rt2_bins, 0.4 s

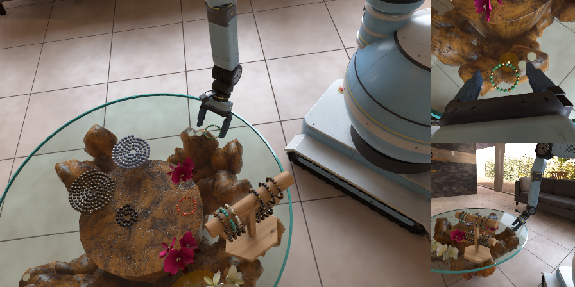R 498 544 28, -5 58 -81, 100 8 0, 94. Camera -110 1089 1127, 42 -38 -83, -77 -63 -10

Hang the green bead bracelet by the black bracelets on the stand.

0 128 128 121 128 128 128 0
